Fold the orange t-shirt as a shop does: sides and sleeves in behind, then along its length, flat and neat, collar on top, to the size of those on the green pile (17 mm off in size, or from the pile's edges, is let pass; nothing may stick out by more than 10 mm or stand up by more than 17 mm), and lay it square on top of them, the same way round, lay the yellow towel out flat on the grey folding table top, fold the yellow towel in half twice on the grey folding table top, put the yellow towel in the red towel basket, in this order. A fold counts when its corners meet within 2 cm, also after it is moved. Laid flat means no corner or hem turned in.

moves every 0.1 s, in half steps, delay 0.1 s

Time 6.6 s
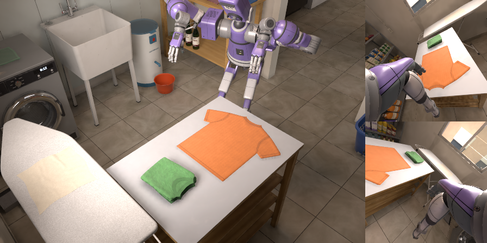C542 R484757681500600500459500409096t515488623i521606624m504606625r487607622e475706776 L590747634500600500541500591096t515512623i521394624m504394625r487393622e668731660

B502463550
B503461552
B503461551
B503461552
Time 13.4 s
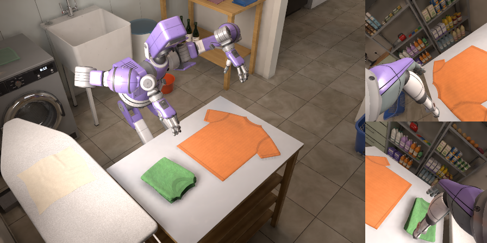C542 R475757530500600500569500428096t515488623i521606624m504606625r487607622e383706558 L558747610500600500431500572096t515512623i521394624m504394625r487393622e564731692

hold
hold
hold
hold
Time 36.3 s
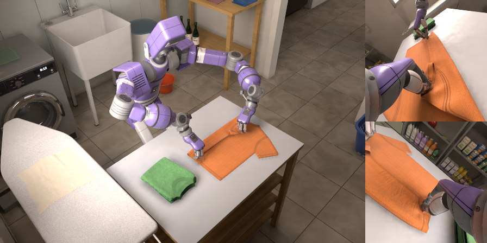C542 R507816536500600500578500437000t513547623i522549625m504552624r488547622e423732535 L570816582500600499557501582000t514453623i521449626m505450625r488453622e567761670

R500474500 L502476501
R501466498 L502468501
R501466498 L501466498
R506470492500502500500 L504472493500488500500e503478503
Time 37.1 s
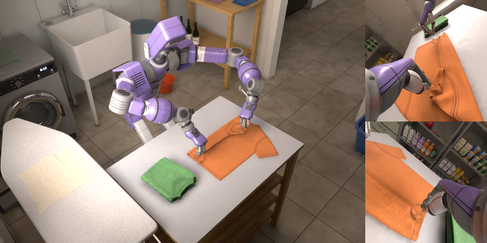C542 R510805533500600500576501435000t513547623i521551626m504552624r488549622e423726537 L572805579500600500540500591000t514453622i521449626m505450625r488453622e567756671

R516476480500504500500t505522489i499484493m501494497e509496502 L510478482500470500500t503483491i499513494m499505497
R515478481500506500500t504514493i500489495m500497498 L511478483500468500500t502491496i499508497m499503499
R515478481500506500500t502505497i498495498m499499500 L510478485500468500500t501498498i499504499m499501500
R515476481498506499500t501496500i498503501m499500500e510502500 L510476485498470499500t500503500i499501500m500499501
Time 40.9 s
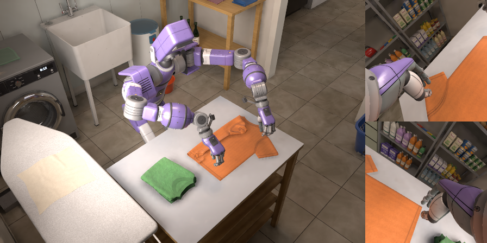C542 R529797509500600500565500424022t513527623i524565628m504565625r487566622e439728528 L593796552500600500458500591019t514472624i522438626m504438626r487434622e574746650

R512530482500506500500t501499501i498503499e518526497 L539526462500468500500i499496500r500498500
R512528482498506499500i499502499e514530496 L539526462500468497500i499499500m500498500
R511526483498506499500t501501500e513526497 L533524465500470497500t501499501i499501500
R507524488500506500500e511520499 L524524473498478499500t501499501
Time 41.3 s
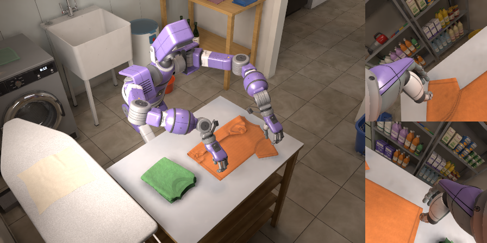C542 R532803505500600500561500421029t514524624i522569626m504568625r488568622e443734527 L601802544500600500438500578029t514476624i521431626m504432625r487431622e570748638

R506524492500504500500t501501500i499500500 L520526482500484500500
R506522492 L517526486500488500500
R505522491500502500500 L515526484500488497500
R505522491500504500500 L513526485500488497500
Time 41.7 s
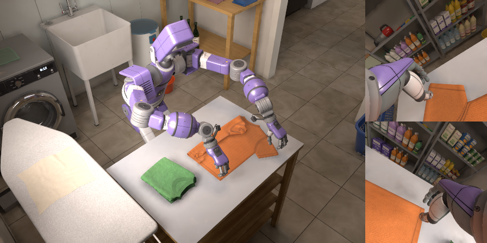C542 R533808503500600500559500419028t514525624i521569626m504568625r488568622e446738527 L605807540499600500429500570028t515475625i521432626m504431625r487431622e567751630

R504520493500504500500 L511522486500490500500
L508512494500494500500
R501502498
hold
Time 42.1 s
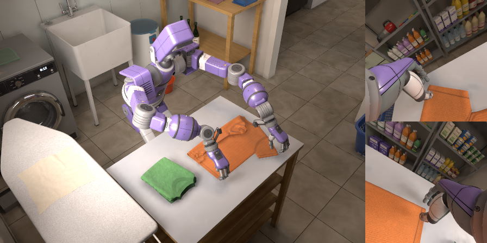C542 R534811502500600500557500418028t515525624i521569626m504568625r488568622e448740527 L607811538500600500424500565028t515475625i521432626m504431625r487431622e563754624

hold
hold
R497508503 L497508500
R496516505 L495518503
R493520505 L495522506
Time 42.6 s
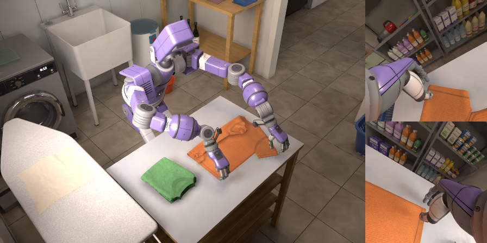C542 R534812502500600500558500418028t515525624i521569626m504568625r488568622e448740527 L607812538500600500424500565028t515475625i521432626m504431625r487431622e563754624

R493522505 L496520507
R496516502 L497514503
R500510500 L499510502
R500508500 L500506500
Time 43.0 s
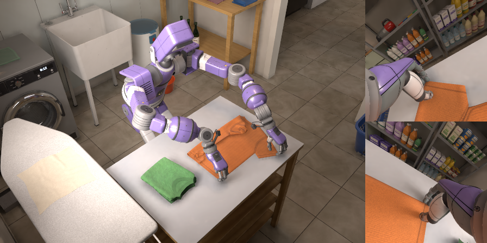C542 R533816503500600500558500418028t515525624i521569626m504568625r488568622e447742526 L606816539500600500424500565028t515475625i521432626m504431625r487431622e564756626

R500508500 L500506500
hold
L500504500i500499499
R500504500
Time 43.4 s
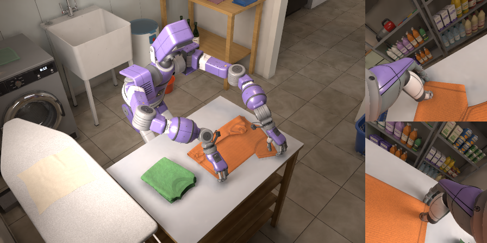C542 R533817503500600500558500418028t514526624i521569626m504568625r488568622e448742526 L606816539500600500424500565028t515474624i521432626m504431625r487431622e564757626

Rt501500501
Rt501502501i500496500m500497500r500496500 Lt500497500i500502500m500503500r500503500
R499504502t501504500i500494500m500495500r500494500 L499504502t500495500i500503501m500505500r500505500
R496504505t501506500i500493500m500495500r500494500 L497504503t500495500m500505500r500505500e502492504
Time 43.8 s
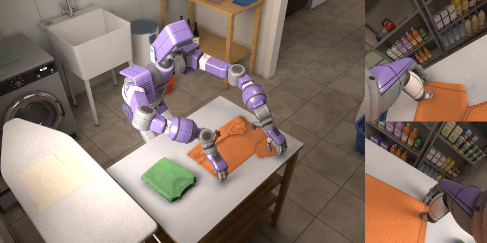C542 R533817503500600500558500418025t515526625i521567626m504566625r488566622e448742526 L606816539500600500424500566026t515474625i521432625m504433625r487433622e564757626

R496504505t500506500i500493500m500495500r500494500 L497504503t501495500i500505500m500505500r500505500
R496504505t500505500i500493500m500495500r500494500 L496506505t500495500i500507500m500505500r500505500
R496504505t500505500i500493500m500495500r500494499 L495504503t500495500i500506500m500505500r500505500
R497504503t500505500i500493500m500495500r500494499 L496504505t500495500i500506500m500505500r500506500
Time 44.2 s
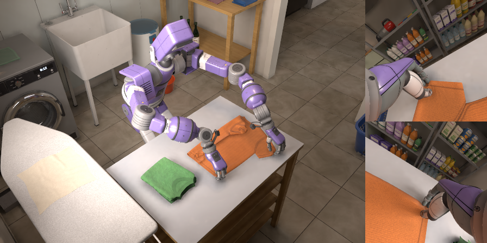C542 R532817504500600500558500418011t515533625i521558626m504560625r488558622e447742526 L605816540500600500424500565013t515467625i521439626m504440625r487439622e565755627

R497504503t500505500i500493499m500495500r500495500 L496504505t500495500i500507500m500505500r500506500
R496504505t501506500i500492498m500495500r500496500 L496504505t501495500i500507500m500506500r500506500
R496506505t501506500m500495500r500495500 L497504503t500495500i500507500m500506500r500506500
R496506502t501507500m500494500r500495500 L497504503t500494500i500507499m500506500r500506500
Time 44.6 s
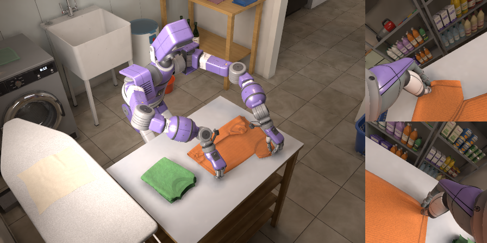C542 R531817505500600500558500418001t514537625i522552626m504554626r488552622e446742526 L604816541500600500424500566001t515462625i521446626m504446626r487447622e566755628

R496506502t501504499i499498499m500494499r500496500 L497506503t500493500i500507498m500506500r500505500
Rt501505499i499496499m500498499 Lt500493499
Rt502518494i498488496m501494497 Li500502499m500502499
Rt504531486i498481492m501491495 Lt502484494i498510496m501505497
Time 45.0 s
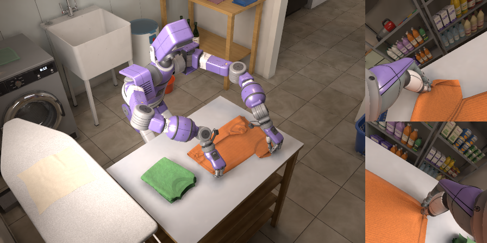C542 R531816506500600500558500418000t514538626i521553626m504552626r488547622e446741526 L604816541500600500424500566000t514459626i522450626m504452626r487452622e566755629

Rt505539479i497476488m501488493 Lt504471487i497517492m501509495
Lt506463480i497521489m501511494
hold
Rt505538480i496476489 Lt506467482
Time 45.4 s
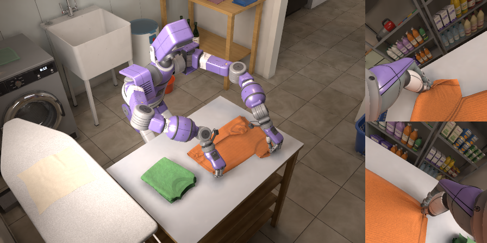C542 R531817506500600500558500418000t514540625i523552626m502551625r488547622e446741526 L604817541500600500424500565000t513453624i522452625m504452626r487453622e566755629

hold
hold
hold
R498500499497500497500 L497490503498500499500
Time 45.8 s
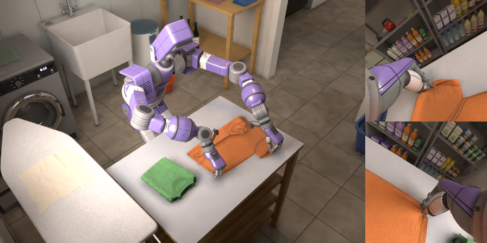C542 R531817506500600500558500418000t514540625i522552626m502551625r488547622e446741526 L604817541500600500424500565000t514453624i522452625m505452626r487453622e566755629

R499494502494500495500 L495476506497500497500
R497490503492500494500 L495466506497500497500
R497488503494500492500 L491466508497500497500
R496490502494500492500 L489468514495500496500
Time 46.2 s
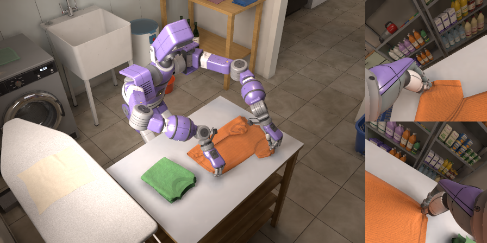C542 R531815506504600496557494418000t514540625i522552626m502551625r488547622e444741526 L603811542502600498424503565000t514453624i522452625m505452626r487453622e568753632

R495492503491500492500 L483470517494500495500
R493494505489500491500 L481472520494500495500
R495494506489500491500 L481470520494500495500t501504501i499498501m499498500r500497500
R495494506489500491500 L479470519492500494500e512480530
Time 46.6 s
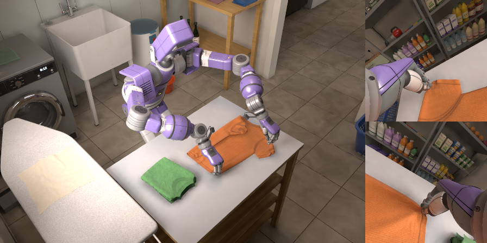C542 R530813507510599489557485419000t514540625i522552626m502551625r488547622e441741525 L599805546506600493425509565000t514453624i522452625m505452626r487453622e571749639

R495494506492500491500 L481472520494500492500m499498499e509476530
R493496505492500491500e486510499 L481478520495500493500t501501500e509488530
R493496505491500492500e485514496 L481482520494500495500t501497498i500502499m499500499e507492529
R493498505491500492500 L479488522494500495500t501498499i500501500m499500500e507496529
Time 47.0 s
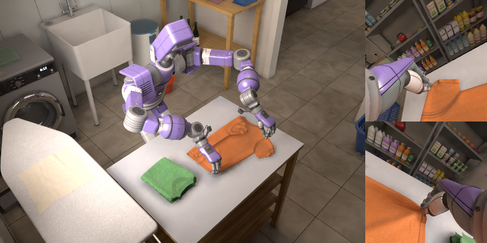C542 R529812508517597482555475421000t514540625i522552626m502551625r488547622e438742525 L595799550511599488425516564000t513457624i521450626m504450625r487450622e573745647

R495496506490500490500 L479486522492500494500t501499499i500499500
R494498508492500491500 L479488522492500494500
R495498506491500492500t506538480 L479488522492500494500t501500499
R495498506491500492500 L481486520492500494500t501499499i501498500
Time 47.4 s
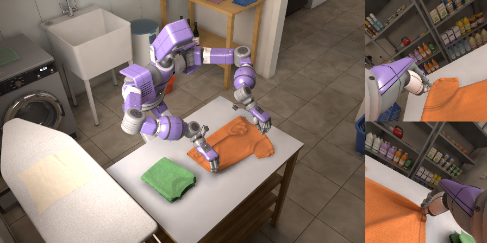C542 R528811509523594475554466423000t514540625i522552626m502551625r488547622e435745524 L591796555517597482426524563000t512458624i521451625m503450625r487450622e575745653

R495500506492500491500 L479488522494500492500t502497499
R493500505492500491500 L478494524494500492500t502496499i501498500
R492500506491500492500 L478502524492500494500m501501500
R494502508491500492500 L478504524492500494500
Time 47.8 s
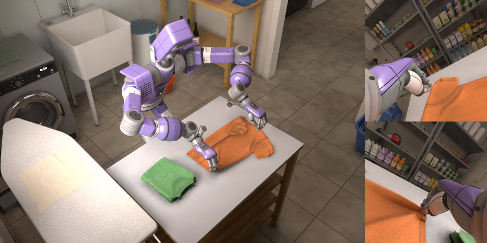C542 R527811510529590469551458425000t514540625i522552626m502551625r488547622e434747524 L586794560522595477428532561000t512458623i522452625m503450625r487450622e576745659

R494502508491500492500 L478504524492500494500t501497499e502506520
R492500506491500492500 L477504522494500492500e502504517
R492500506492500491500 L478504524492500491500i501497501m500501499e500508516
R495502506492500491500 L478504524491500492500t501497499
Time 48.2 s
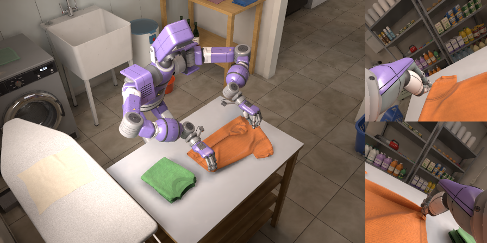C542 R526810511535586463548450428000t514541625i522552626m502551625r488547622e432750524 L581794565528592471430540559000t512458623i522452625m504450626r487450622e576747664

R495504506492500494500 L478506524492500494500
R495504506492500494500 L478512524494500492500i500498500
R493504505492500491500e503502500 L481518520492500491500
R493504505491500492500e510498500 L482522519491500492500
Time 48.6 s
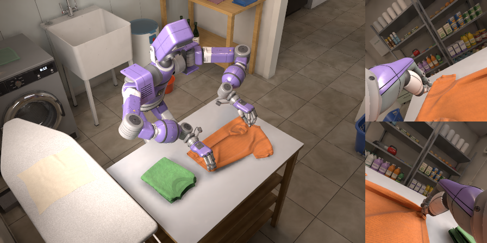C542 R524811512540582458545443432000t514541625i522552626m502551625r488547622e432752524 L577796570533588465433548556000t513458623i522451625m504449625r487450622e576750667

R495502506491500492500e507504501 L482522519491500492500
R495504506492500494500e504510501 L481522520492500491500
R495506506492500494500e504512501 L481522520492500491500
R495504506492500491500 L482522519491500492500
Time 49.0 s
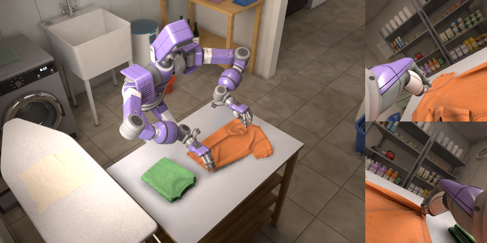C542 R523811513544576453542436436000t514541625i522552626m502551625r488547622e433753524 L573801574539583459436556553000t512458623i522452625m504449625r487450622e576755670

R495502506492500491500 L485520519491500492500
L490512512
R499502502
hold
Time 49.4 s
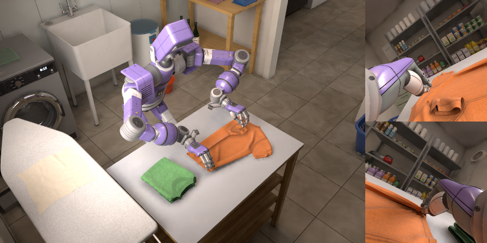C542 R523812514548572449539431439000t514541625i522552626m502551625r488547622e433756524 L570804577542579455439561550000t512458623i522452625m504449625r487450622e576760671

Li501497501
Lt500498499
hold
hold
L514498483507504504500t500501500i501496501m500499500r500497500
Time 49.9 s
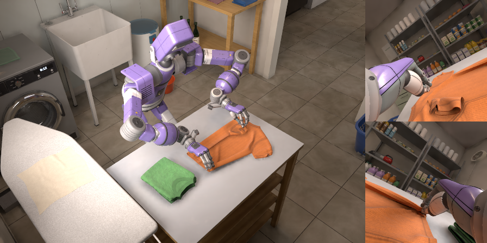C542 R523812514547572449539431438000t514541625i522552626m502551625r488547622e433756524 L570804577542579455439561550000t513458623i523451625m504449625r487450622e576760671

L528494469516508508500t500512501i502486502m500489501r500492500e504468493
L535490464520510511500t500524501i501476502m499476503r500481501e503460490
L533490465518510512500t500525500i500474500m500483500r500480500e502464488
L533490465518510512500t501516500i499483499m501488498r501487499
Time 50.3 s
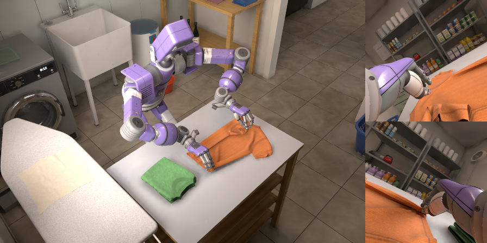C542 R523812514547572449539431438000t514541625i522552626m502551625r488547622e433756524 L575803572536585461438553558016t513469624i524439628m503438627r487440622e576755670

L532490464517508511500t501506500i498492498m501494498r500491499
L532490464518508510500
L532492464520510511500t501499500i499500499
L532490464518510512500
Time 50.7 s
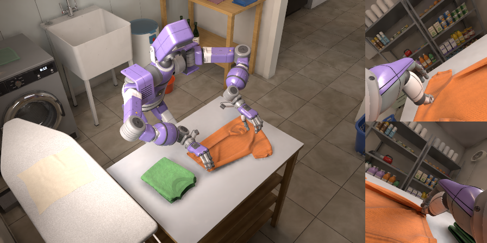C542 R523812514547572449539431438000t514541625i522552626m502551625r488547622e433756524 L582802564526592472438539569046t513484624i522423626m504425625r487424622e576749666

L533492465517508511500e495466465
L531500468515510510500i500501500
L526508472512512507500t501499501i499501500
L523514475511512509500
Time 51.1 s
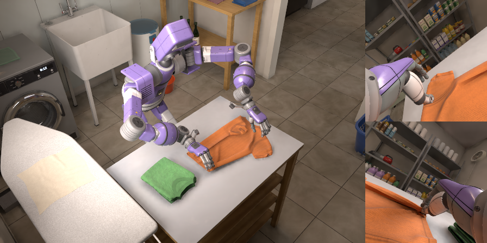C542 R523812514547572449539431438000t514541625i522552626m502551625r488547622e433756524 L588800557516597483441524578045t514483624i522423626m504424625r487423622e575742658

L523512472511512509500t501499500
L524512471509512508500
L524512473509512508500
L524512473512510507500
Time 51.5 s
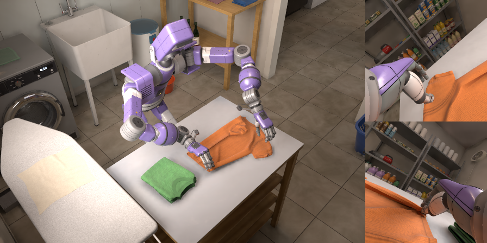C542 R523812514547572449539431438000t514541625i522552626m502551625r488547622e433756524 L593803551509599489448514584043t515482624i521424626m504424625r487423622e574742651

L526512472512512507500
L523512472509512508500
L520512475509510508500
L513508485
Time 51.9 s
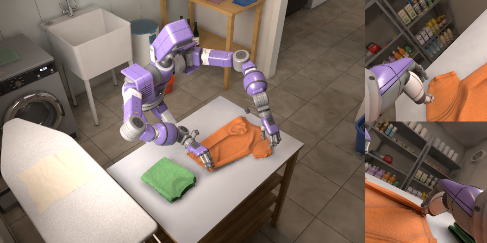C542 R523812514547572449539431438000t514541625i522552626m502551625r488547622e433756524 L598806546502600497455503589043t515482624i521424626m504424625r487423622e571745641

hold
L502500501500502500500
hold
hold
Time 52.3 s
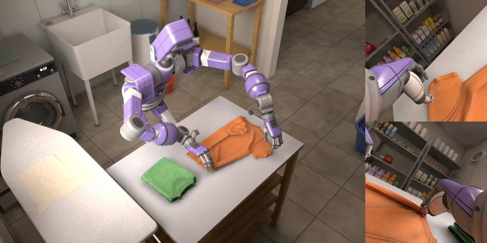C542 R523812514547572449539431438000t514541625i522552626m502551625r488547622e433756524 L600807544499600500458500591043t515482624i521424626m504424625r487423622e570747637

hold
hold
L498508496501492498500
L495518493501484498500
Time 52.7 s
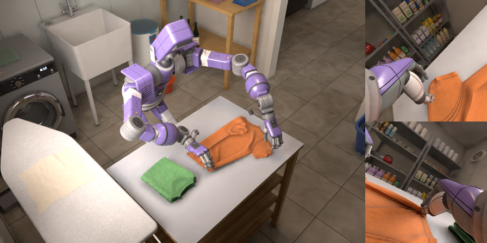C542 R523812514547572449539431438000t514541625i522552626m502551625r488547622e433756524 L600807544500600500457500590043t515482624i521424626m504424625r487423622e570747637

L492522491500482500500
L493520489500482500500e491494482
L493520489500482500500
L495518491498482499500
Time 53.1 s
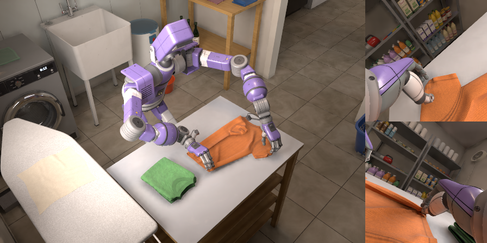C542 R523812514547572449539431438000t514541625i522552626m502551625r488547622e433756524 L598812542500600501445499584043t515482624i521424626m504424625r487423622e568747634

L495516496
L498512499500496500500
L500510500
L500510500
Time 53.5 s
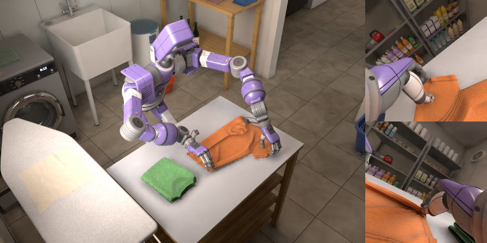C542 R523812514547572449539431438000t514541625i522552626m502551625r488547622e433756524 L598815541500600500439500579043t515482624i521424626m504424625r487423622e567747631

L500510500
L500510500
hold
hold
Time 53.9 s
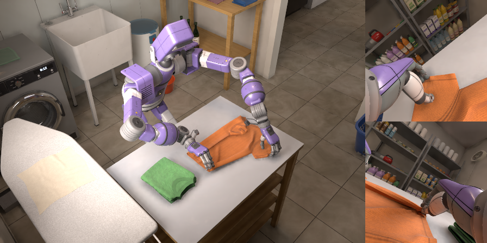C542 R523812514547572449539431438000t514541625i522552626m502551625r488547622e433756524 L598817541500600500439500580043t515482624i521424626m504424625r487423622e567748631

L500504500
Lm500499500
Lt500497500i500505499m500504500r500504500
L499504502t500496500i500506499r500505500
L497504503i500505500m500505500r500505500
L498504506t500496500i500504500m500505500r500505500
L498504506t500496500i500504500m500505500r500505500
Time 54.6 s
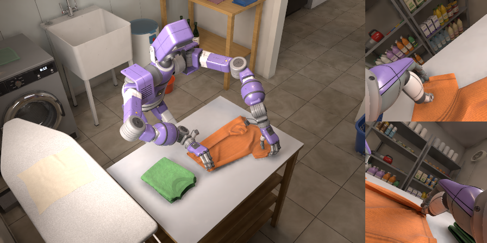C542 R523812514547572449539431438000t514541625i522552626m502551625r488547622e433756524 L597817541500600500439500580036t515480624i521429625m504428625r487428622e567748631

L499504504t500496500i500505500m500505500r500505500
L499504504t500496500i500504500m500505500r500505500
L498504506i500504500m500505500r500505500
L498504506t500496500i500504500m500505500r500505500
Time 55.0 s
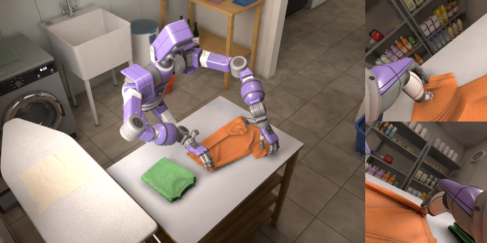C542 R523812514547572449539431438000t514541625i522552626m502551625r488547622e433756524 L597817542500600500439500580027t515476624i521434625m504435625r487434622e568748632

L499504504t500496500i500504500m500505500r500505500
L499504504t500496500i500504500m500505500r500505500
L499504504t500496500i500505500m500505500r500505500
L499504504t500495500i500505500m500505500r500505500
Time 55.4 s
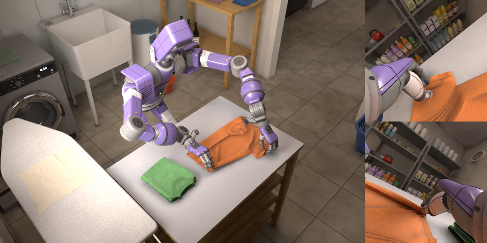C542 R523812514547572449539431438000t514541625i522552626m502551625r488547622e433756524 L596817543500600500439500580017t515472624i521439625m504441625r487441622e568747633

L498504506t500495500i500505500m500505500r500505500
Lt500495500i500505500m500505500r500505500
L500504503t500495500i500505500m500505500r500506500
Lt500495500i500506500m500505500r500506500
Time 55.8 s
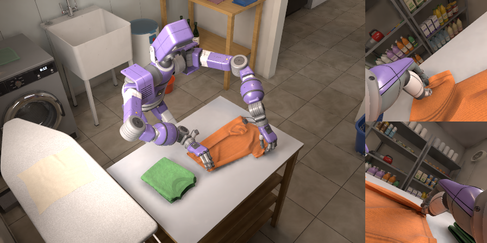C542 R523812514547572449539431438000t514541625i522552626m502551625r488547622e433756524 L596817544500600500439500580006t515467624i521445626m504447625r487447622e569747634

Lt500494500i500506499m500505500
Lt500493500i500506499
Lt501488497i500507498m500504498
Lt503474490i498515494m501509496
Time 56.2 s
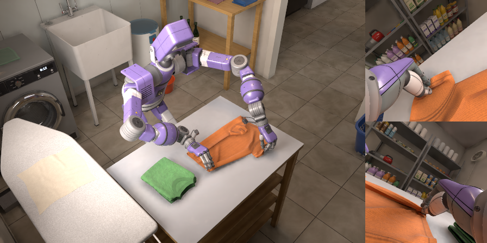C542 R523812514547572449539431438000t514541625i522552626m502551625r488547622e433756524 L596816544500600500439500580001t515466626i521449626m504451626r487453622e569747634

Lt505462481i497521489m501512493
Lt505461481i498523489m501513493
hold
hold
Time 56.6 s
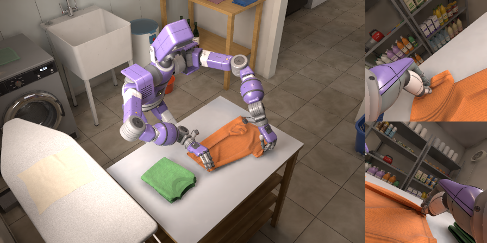C542 R523812514547572449539431438000t514541625i522552626m502551625r488547622e433756524 L596816544500600500439500580000t515464625i521450625m505452626r487453622e569747634

Lt505461480
hold
L499502502
L499494504498500499500
L499484504497500497500
L499476504495500496500
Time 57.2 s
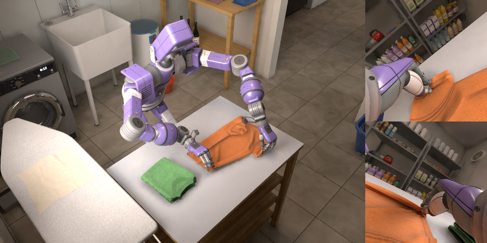C542 R523812514547572449539431438000t514541625i522552626m502551625r488547622e433756524 L595816544500600500439500580000t515464625i522451625m505452626r487453622e569747635

L495474506495500496500
L494476511495500496500e506478518
L491478514494500495500
L491480514494500495500
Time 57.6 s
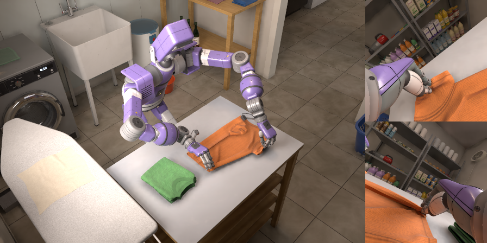C542 R523812514547572449539431438000t514541625i522552626m502551625r488547622e433756524 L595811545503600496439505579000t515464625i522451625m505452626r487453622e570743639

L491480514495500493500
L490480512495500493500
L491482511494500495500
L495490506
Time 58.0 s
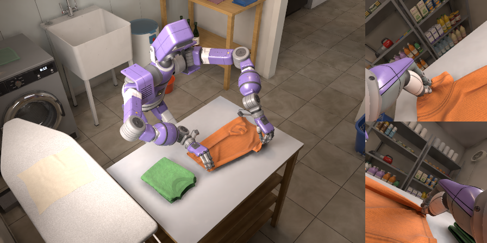C542 R523812514547572449539431438000t514541625i522552626m502551625r488547622e433756524 L593806548508599492440512579000t515464625i522451625m505452626r487453622e572740644

hold
hold
hold
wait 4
R503498497502500501500 L495492509498500499500
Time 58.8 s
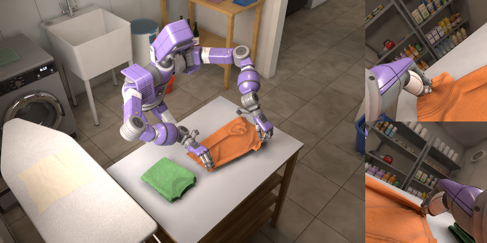C542 R523812514547572449539431438000t514541625i522552626m502551625r488547622e433756524 L592805549509599490440514579000t515464625i522451625m505452626r487453622e572739646

R505496494503500503500 L490482515495500496500
R505494494503500503500 L490476518494500495500
R505492494503500503500 L489478517495502496500
R504494493503500503500 L489480517497500497500e502486523
